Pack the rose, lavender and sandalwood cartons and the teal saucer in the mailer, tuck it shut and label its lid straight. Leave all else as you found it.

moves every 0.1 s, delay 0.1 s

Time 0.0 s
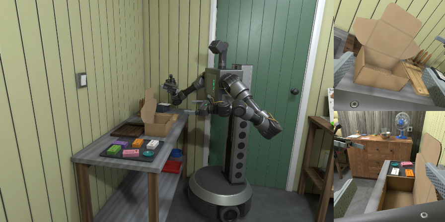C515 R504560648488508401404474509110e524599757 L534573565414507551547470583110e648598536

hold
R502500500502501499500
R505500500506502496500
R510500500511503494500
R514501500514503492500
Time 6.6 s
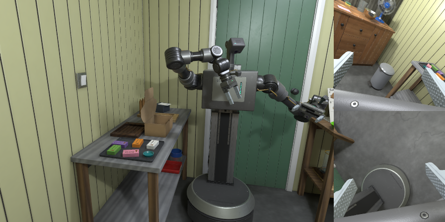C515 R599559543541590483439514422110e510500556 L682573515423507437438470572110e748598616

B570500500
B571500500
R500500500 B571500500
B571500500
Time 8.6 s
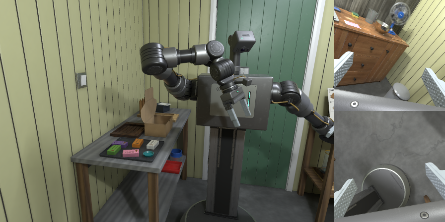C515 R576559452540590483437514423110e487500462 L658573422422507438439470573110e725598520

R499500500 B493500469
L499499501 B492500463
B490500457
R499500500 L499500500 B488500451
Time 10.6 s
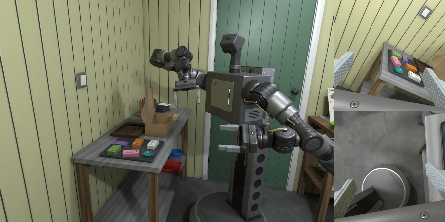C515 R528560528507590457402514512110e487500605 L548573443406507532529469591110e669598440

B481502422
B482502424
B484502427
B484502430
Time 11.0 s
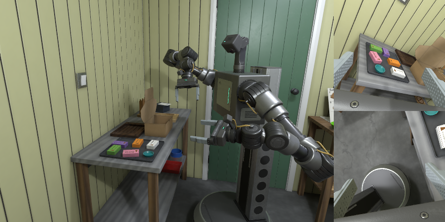C515 R530559550497590456407514535110e509500635 L529573464416507553549470582110e646598432

B485501435
B486501440
R501500499 B487501444
L500500499 B488501449
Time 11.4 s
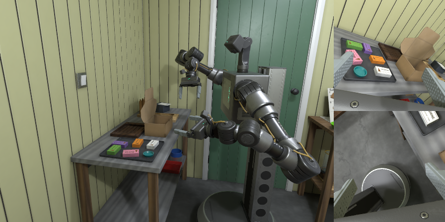C515 R535559568488590457416514552110e531500656 L518573483428507569564470571110e625598429

L500500499 B490501455
B492501461
B493501467
R499500499500499500500 B494501473
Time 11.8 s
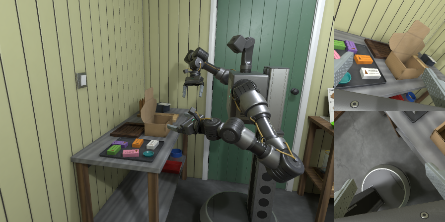C515 R540560579483590459423514562110e549500667 L512573496437507577572470562110e611598430

L501500499 B495501480
B497501487
B499501493
hold
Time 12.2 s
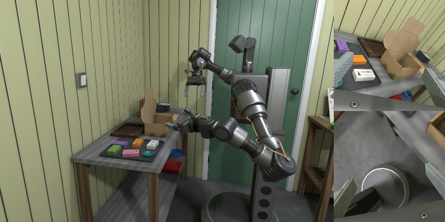C515 R543560582481590460426514566110e557500671 L511572502441507580576470558110e605598431

hold
hold
hold
L496505501496499498497 B500500500
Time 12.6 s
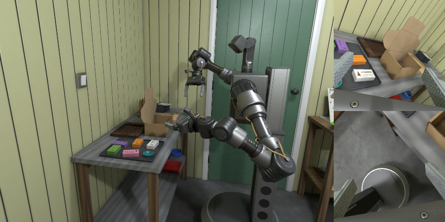C515 R543560583481590460426514566110e558500672 L510573502441507581576470558110e604598431

L490511503492499495491
L485517505489498492500
L481521505486497490487
L480523504484497490500
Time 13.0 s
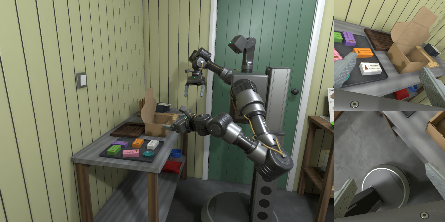C515 R543560583481590460426514566110e558500672 L506578504441521578572471563095e599593427

L481522504484497490494
L481523505483497489500
L481523505483497489495
L481523504484497490500
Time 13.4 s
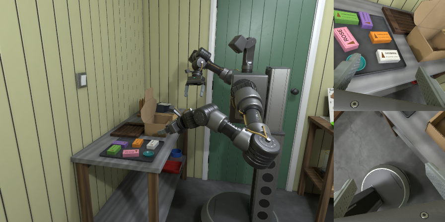C515 R543560583481590460426514566110e558500672 L497588506443548567565476572084e582577420

L481522503484497490495
L483520502485497490500e450398505
L484519501486497491500e449400521
L484520504486498490500e446418535
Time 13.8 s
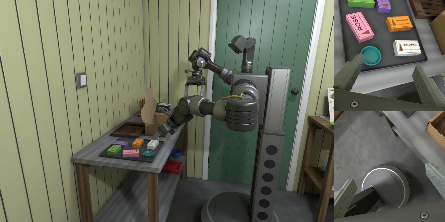C515 R543560583481590460426514566110e558500672 L489597506449569552559484579079e562543419

L482521505485498490500
L482522505485497490500
L482521505485497490497
L485518505487498491500
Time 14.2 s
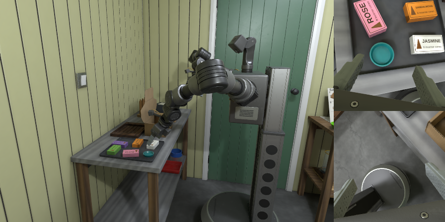C515 R543560583481590460426514566110e558500672 L482606508459585533554493584079e540515436

L489513503490499494500
L494508501494499496500
hold
L499500500499500500500
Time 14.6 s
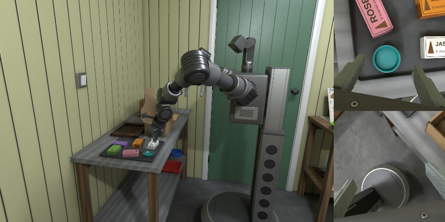C515 R543560583481590460426514566110e558500672 L478611509466592521552499585076e527507453

hold
hold
L499511501
L497521502
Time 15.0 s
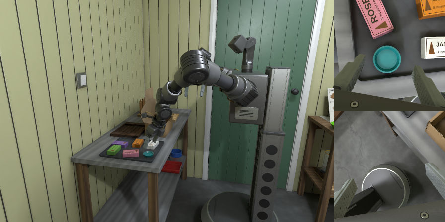C515 R543560583481590460426514566110e558500672 L477611509466592521552500585076e526507454

L495527502
L495526502
L496522502
L498517502
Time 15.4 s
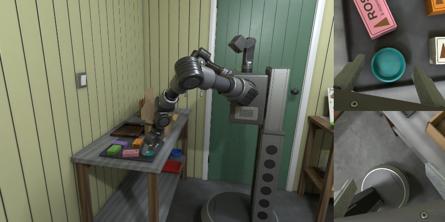C515 R542560583481590460426514566110e558500672 L476622510466592521552500585076e522513457

L499510501
hold
hold
L501499500500500500473
hold
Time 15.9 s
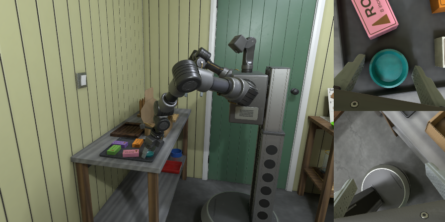C515 R543560583481590460426514566110e558500672 L475626510466592521552500585076e520516458

hold
hold
hold
hold
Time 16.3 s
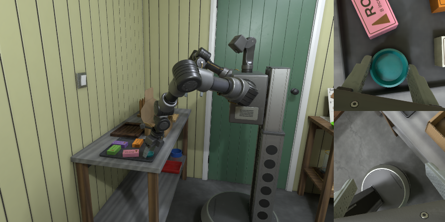C515 R543560583481590460426514566110e558500672 L475626510466592521552500585056e520516458

hold
L500500500500500500490
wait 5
L500488500
L500475500
L500462501
L501457501
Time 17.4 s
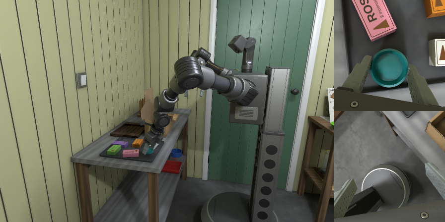C515 R542560583481590460426514566110e558500672 L475619510466592521552500585056e521513457

L500461500
L500472500
L499485500
hold
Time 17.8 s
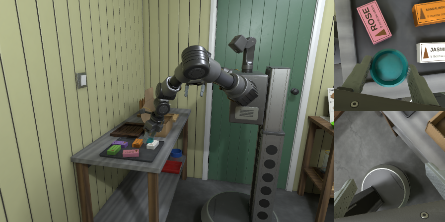C515 R543560583481590460426514566110e558500672 L475605511466592521552500585056e527503455

hold
hold
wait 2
L500499498500499500500
L500497495
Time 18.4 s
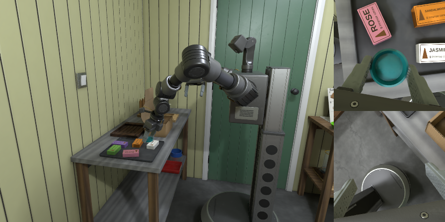C515 R543560583481590460426514566110e558500672 L475604511466592521552500585056e527503455

L500496492500499500500
L500494489500499500500
L499492486500498500500
L499491483500497500500
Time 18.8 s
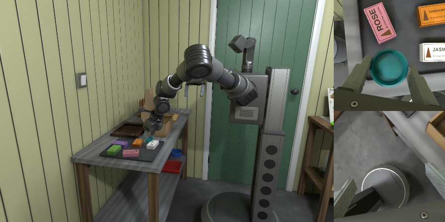C515 R543560583481590460426514566110e558500672 L475602507465592520551500586056e529502453

L499490480500497500500e513495489
L500489477500496500500e515493489
L501488475499496500500e517494487
L503488473499496500500e518495486
